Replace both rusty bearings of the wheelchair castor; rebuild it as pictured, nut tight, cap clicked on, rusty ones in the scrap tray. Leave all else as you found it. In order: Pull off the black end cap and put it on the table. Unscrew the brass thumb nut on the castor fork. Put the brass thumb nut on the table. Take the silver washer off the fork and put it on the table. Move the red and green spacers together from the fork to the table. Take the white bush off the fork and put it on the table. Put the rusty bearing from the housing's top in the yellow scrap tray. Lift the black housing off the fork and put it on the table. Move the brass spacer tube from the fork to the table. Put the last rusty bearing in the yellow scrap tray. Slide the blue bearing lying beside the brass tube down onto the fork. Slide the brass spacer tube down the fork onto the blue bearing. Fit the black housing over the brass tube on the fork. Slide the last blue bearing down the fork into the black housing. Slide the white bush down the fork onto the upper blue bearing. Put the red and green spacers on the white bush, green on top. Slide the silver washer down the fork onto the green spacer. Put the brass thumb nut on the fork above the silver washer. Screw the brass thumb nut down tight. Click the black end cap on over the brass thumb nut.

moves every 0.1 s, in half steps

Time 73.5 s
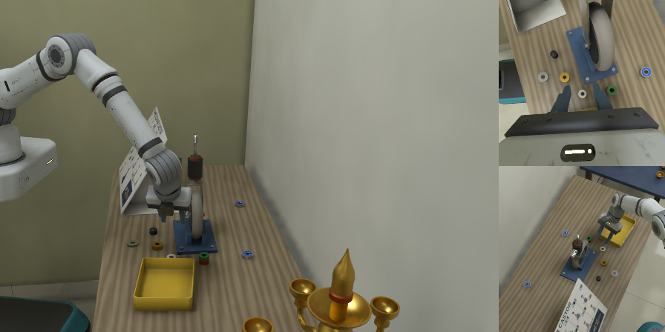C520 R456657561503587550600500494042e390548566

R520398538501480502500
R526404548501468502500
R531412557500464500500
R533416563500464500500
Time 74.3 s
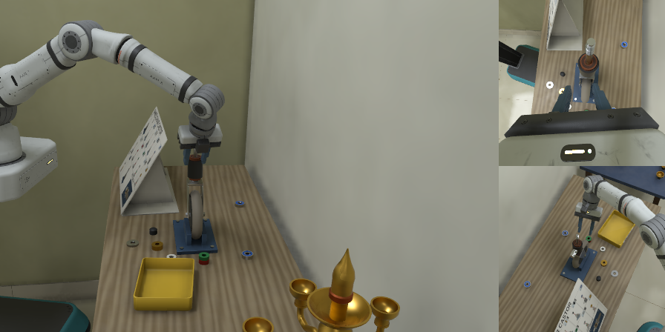C520 R467623584481587546593500538040e393543583

R503488562500484500500
R493514563
R487526550
R486524534500500500500
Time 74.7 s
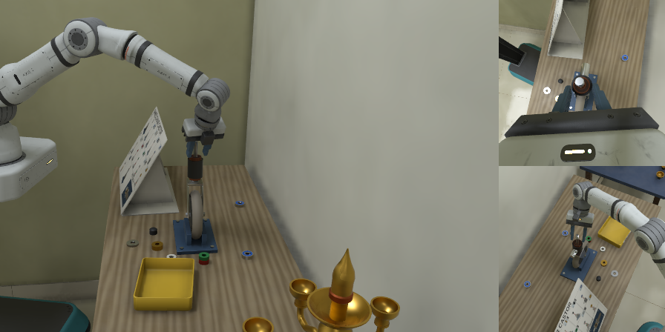C520 R467623595478587544590500544040e394541589

R491518518
R496508508
hold
R500500500500500500460
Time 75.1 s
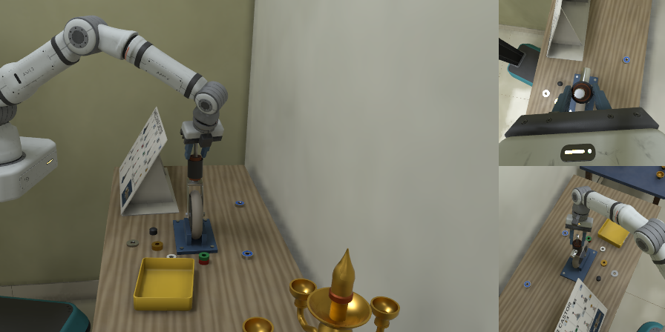C520 R466626598478587544590500545040e393541590

hold
hold
hold
hold
hold
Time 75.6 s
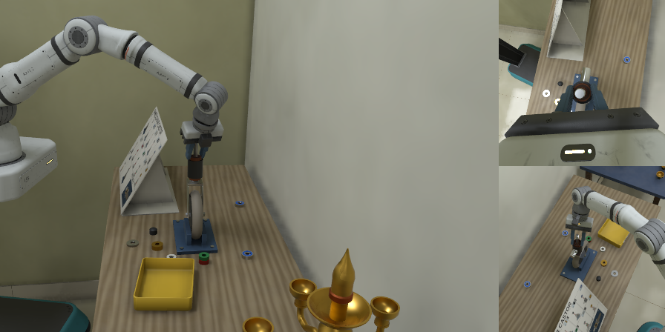C520 R465626598478587544589500545033e393541590

R500488500
R500478500
R500462500
R500446500
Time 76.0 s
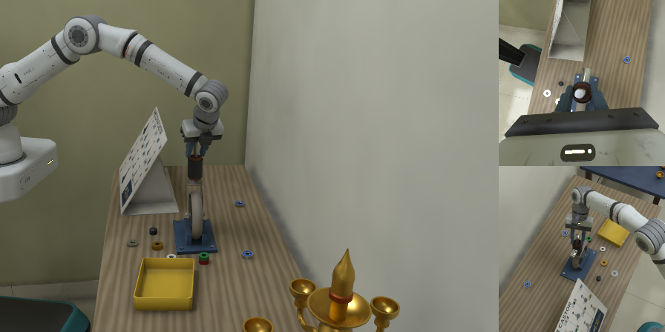C520 R465624598477587544589501545034e393540590

R500436500
R497450499
R500470500
R502500499
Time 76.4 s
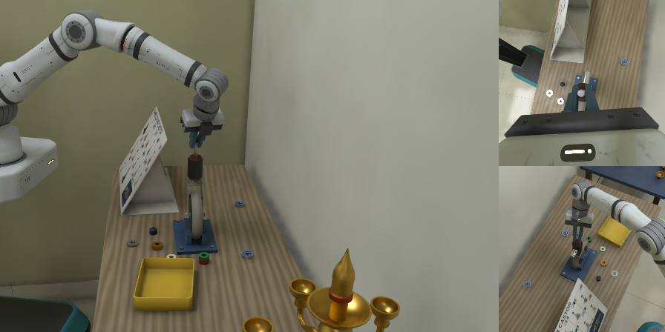C520 R465617598477587544589501545012e391537591

hold
hold
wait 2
R502502499
R502502499500500500533
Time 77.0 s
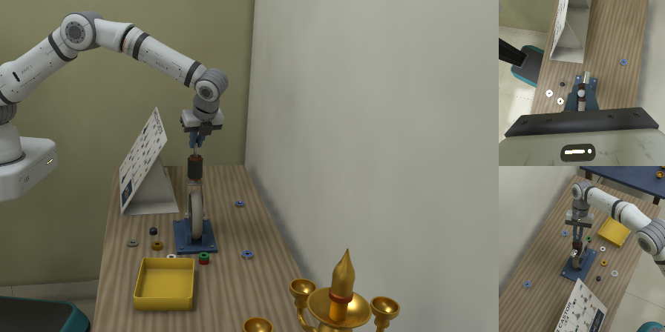C520 R465617598478587544589501545012e391538591

hold
hold
hold
hold
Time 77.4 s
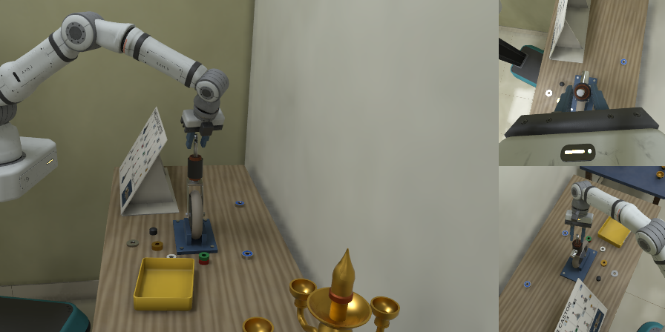C520 R466617598478587544589500545038e392538591

hold
hold
hold
R498518501500500500496
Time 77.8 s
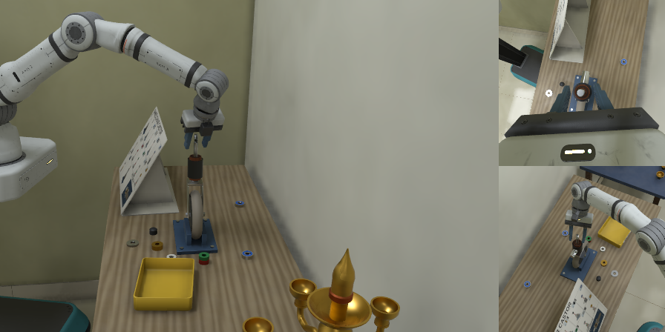C520 R466617598478587544589501545045e392538591

R500534500
R500542500502500499500
R500534500
R497520499
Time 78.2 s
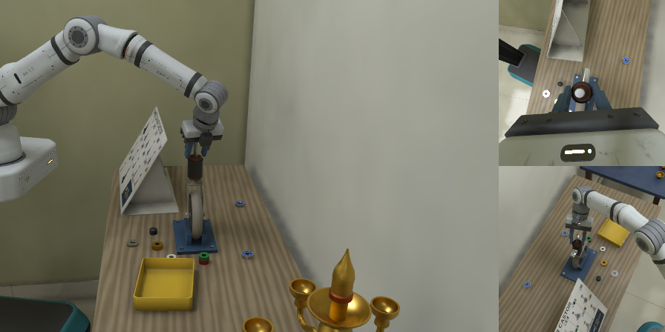C520 R465625598478587545589500545041e393541590

R500508500
hold
hold
R500502500
R500502500500500500460
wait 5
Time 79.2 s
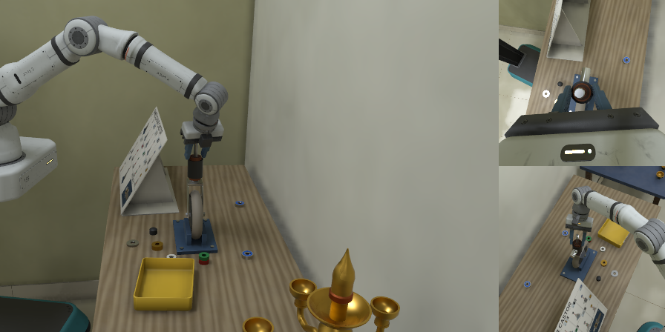C520 R465626598478587545589500545041e394541590

hold
hold
hold
hold
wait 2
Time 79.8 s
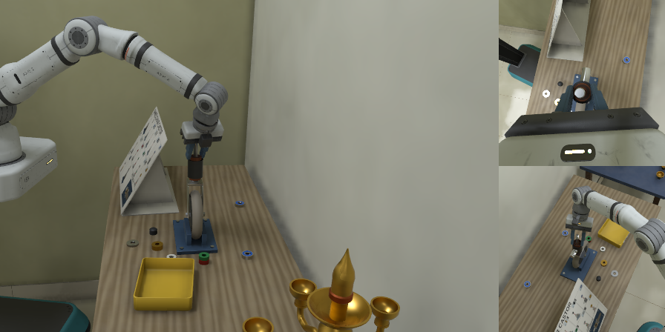C520 R465626598478587545589500545033e394541590

R501500502499518498500
R503500501499530498500
R501500502500526500500
R501498502502508499500
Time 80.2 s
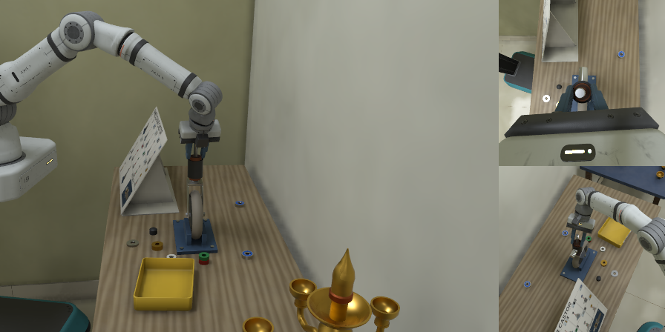C520 R466626598485587547595500531033e391538589

R498498501500486500500
R498498501500470500500
R498496501500460500500
R498496501500460500500
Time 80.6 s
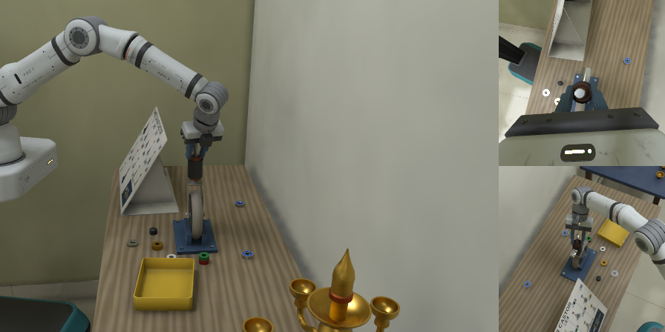C520 R465625598475587543587500550033e394541590

R500496500500472500500
R500496500502490499500
R500494500501514497500
R503494501501532497500
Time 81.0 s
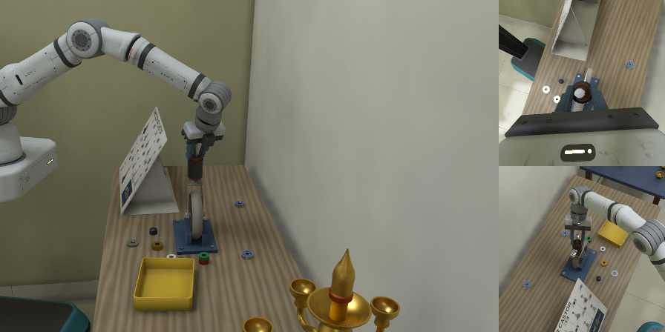C520 R465625598475587543586500551033e395543591

R503494501500542500500
R503492501501540502500
R500492500500526500500
R500492500500508500500
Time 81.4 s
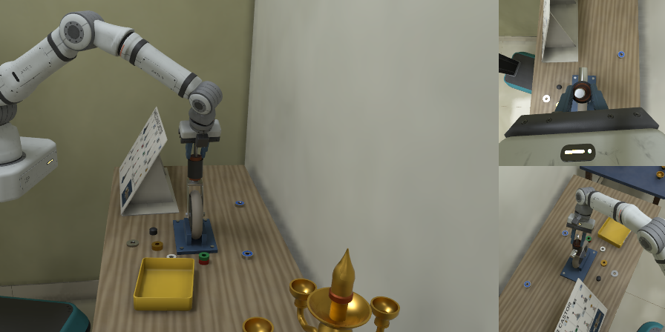C520 R466625598484587547595500532033e391538590

R498492501500486500500
R498490501502468499500
R497490499502460499500
R497490499502460499500
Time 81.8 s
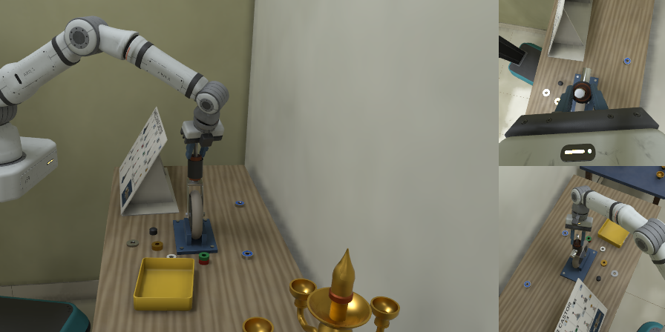C520 R465625598475587543587500550033e394541590

R497490499500474500500
R500490500499490498500
R500490500501512497500
R501488502502530499500
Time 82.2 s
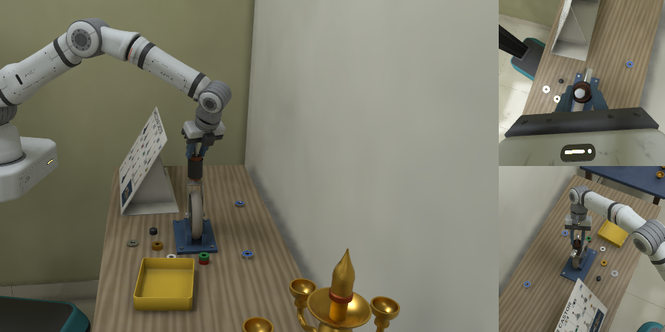C520 R465625598475587543586500551033e395542591

R503488501502540499500
R503488501500540500500
R500488500500526500500
R500488500
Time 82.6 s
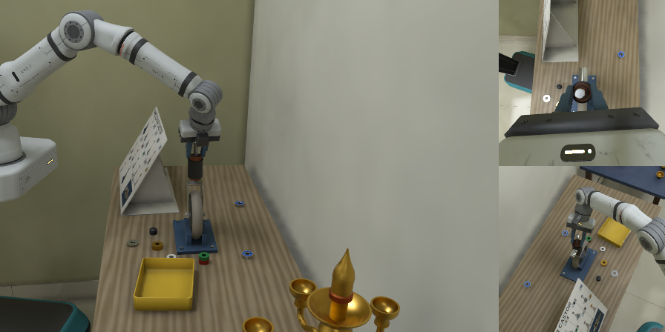C520 R466625598484587547595500532033e391537590

R498488501502486499500
R498486501502470499500
R497486499502460499500
R497486499502460499500
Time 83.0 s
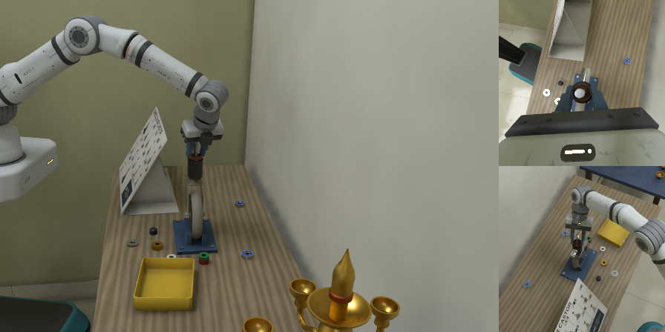C520 R465625598475587543587500550033e393540590

R497486499502472499500
R500488500502490499500
R500486500501512497500
R501486502501528497500
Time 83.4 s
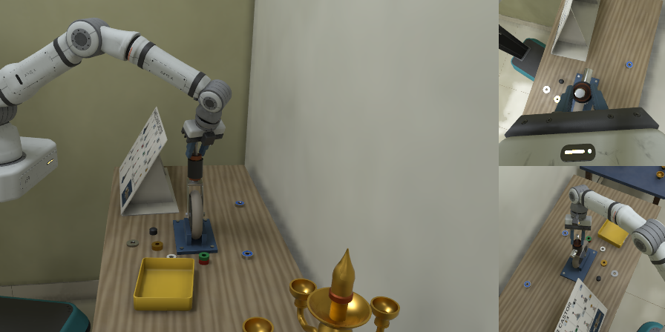C520 R465624598475587543586500551033e394542591

R501486502500524500500
hold
R500488500
R500488500502502499500
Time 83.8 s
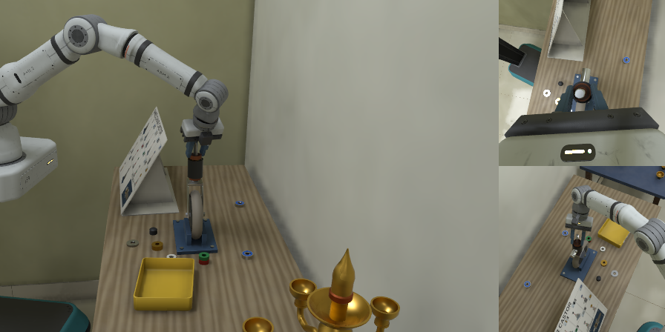C520 R465624598477587544589501545033e393540590

hold
R500490500
R500500500
R500510500
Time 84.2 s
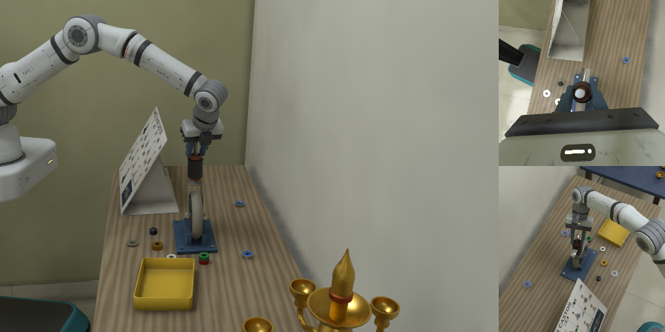C520 R465624598478587544590500544033e393540590

R500512500
R500514500502500499512
hold
R500514500500500500500
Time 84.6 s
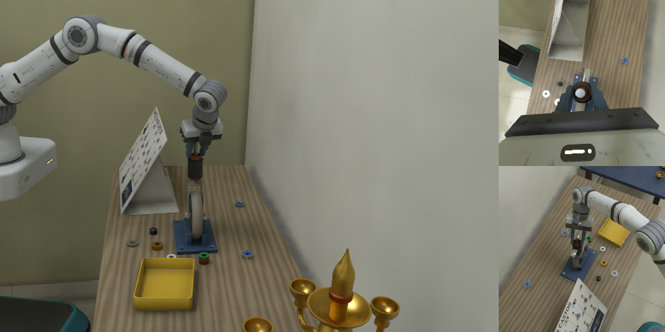C520 R466625598478587545590500544038e393540590

hold
hold
hold
hold
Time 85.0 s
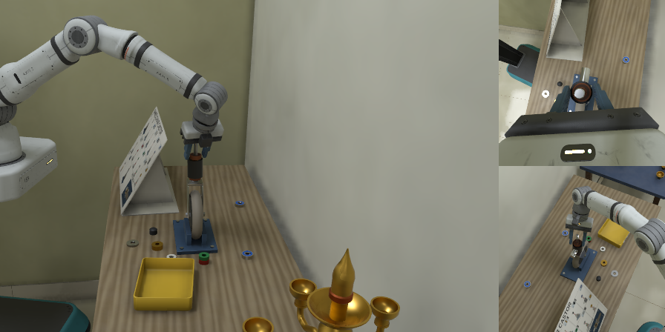C520 R466626598478587545590500544045e393541590

hold
R500502500500500500496
R499502498501498502460
R499502498501498502460
R500502500500500500460
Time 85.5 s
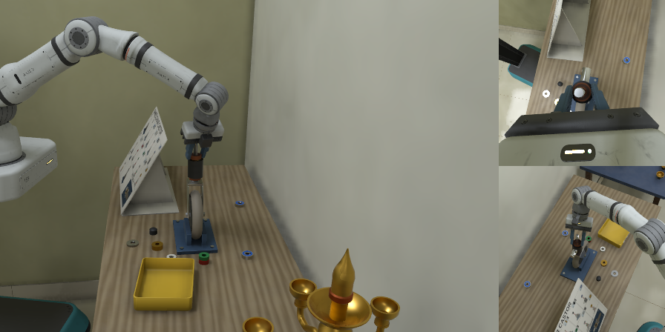C520 R466626598477586545589500545035e394541590

hold
hold
hold
R500492500
R500482500
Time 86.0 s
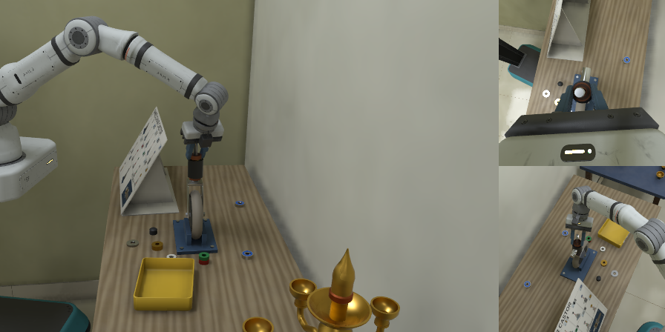C520 R466626598477587545589500545033e394541590

R500472500
R500462500
R500452500
R500448500
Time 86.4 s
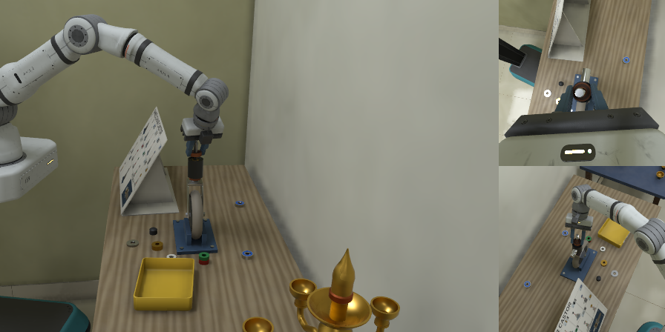C520 R466623598477587544590501544033e393540590

R500448500
R501436497
R501436496
R501440497
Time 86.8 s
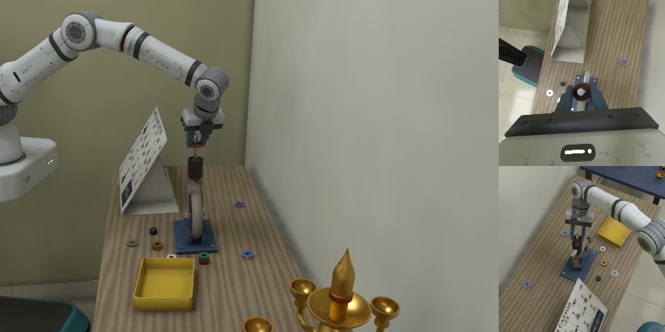C520 R466616598477587544590501545033e391538590

R499450498
R499450498
R499450498
R499452498
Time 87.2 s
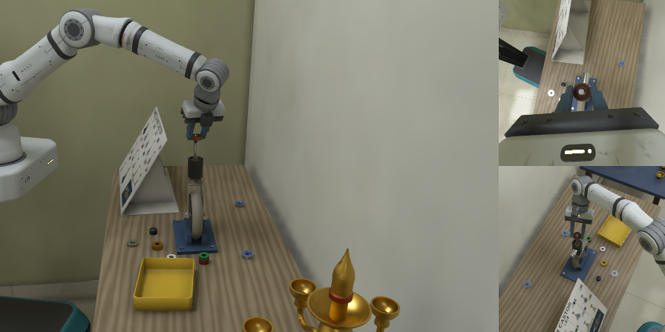C520 R466611598477587544590501544033e390536591

R499454498
R499454498
R499454498
R499468496
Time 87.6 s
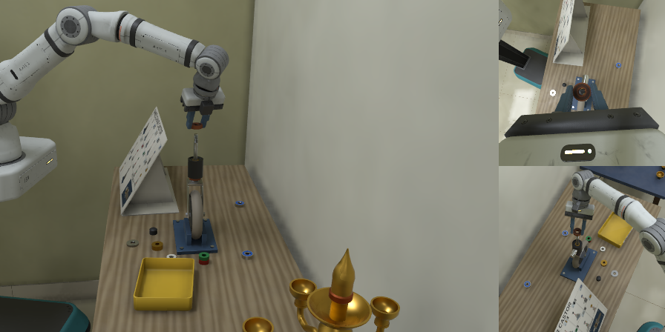C520 R466602598478587545590500544033e389535591

R496488495
R494482487
R490492468500504500500
R491512446500506500500
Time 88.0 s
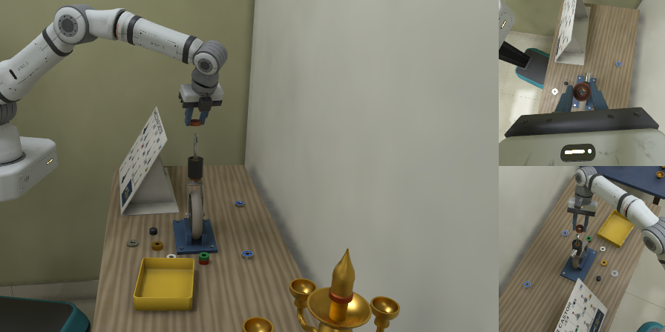C520 R465599593479587545590500543033e388534589

R488546428501508502500
R485564419500508500500
R484576417500512500500
R485580421498514501500
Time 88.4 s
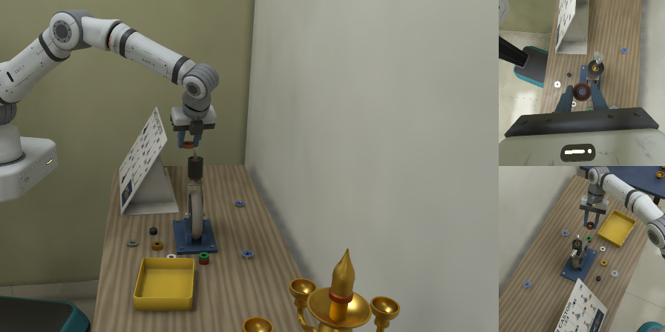C520 R462613577482586547593500536033e388537581

R488582422498516501500
R488582424500516500500
R486584425500516500500
R487586426500514500500
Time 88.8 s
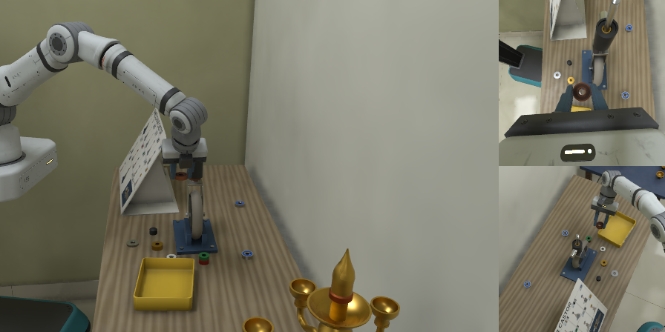C520 R460628564486586549596500527033e389543572

R487584426497514499500
R487584426497512499500
R487584426500512500500
R487586426500514500500
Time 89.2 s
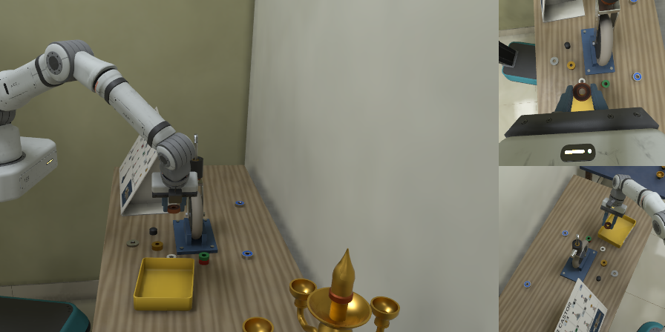C520 R457648547491586550599500517033e390553562

R487588426500518500500
R489588432500518500500
R491588440500512500500
R493586452
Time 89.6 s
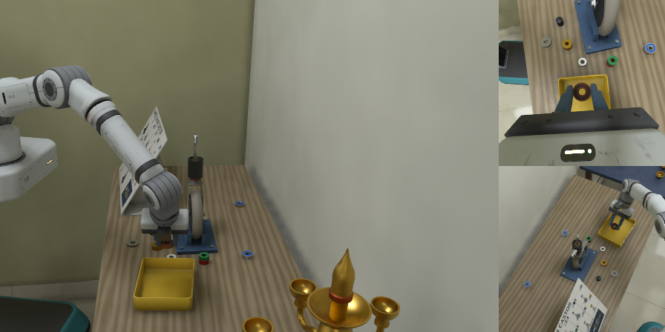C520 R455666534496586551600501507033e391567552

R493572471
R496550487497500499500
R499524496
R500508500
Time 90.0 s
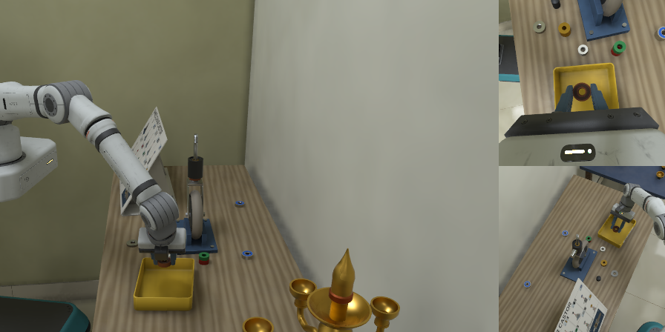C520 R454675531496587550600500507033e392576549

hold
hold
R500516500
R500534500
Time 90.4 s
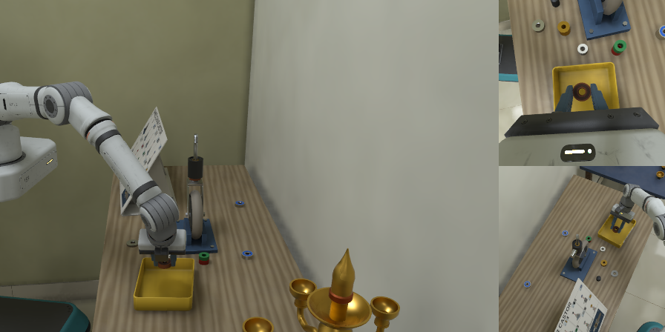C520 R454677531496587550600500507033e392577549

R500550500
R500550500
R500540500
R500524500
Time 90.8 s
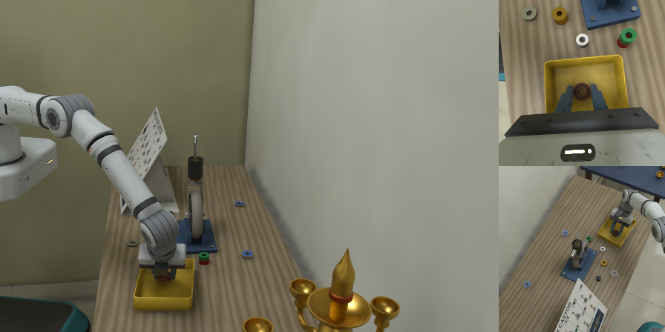C520 R454686531496587550600500507033e393585548

R500510500
R500504500500500500514
R500502500
hold
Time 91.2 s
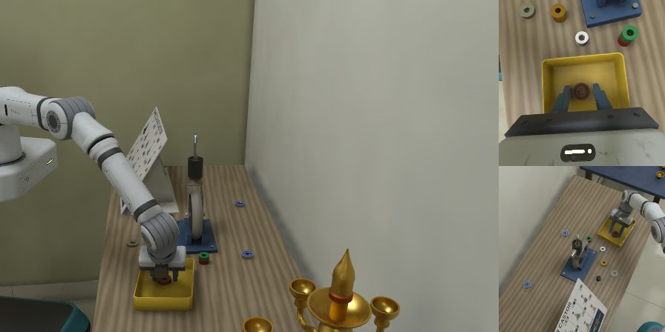C520 R454687531496587550600500507047e393586548

hold
hold
hold
R501478502
R502454506500500500515
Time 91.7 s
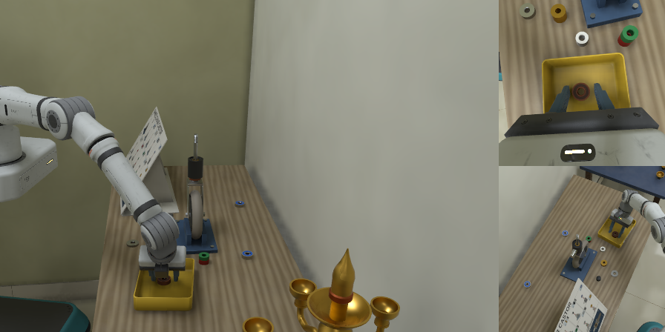C520 R454687531496587550600500507047e393585548

R507424521
R510412539500498500500
R516406558500490500500
R518412570500482500500
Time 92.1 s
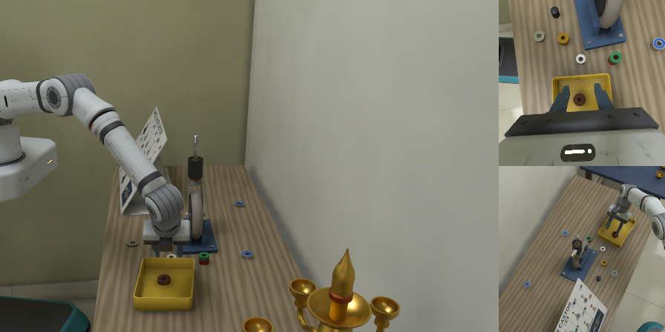C520 R456670538495587550600500510049e393570553

R521418579500480500500
R522422583501482502500
R525422584503482501500
R524422583502482499500
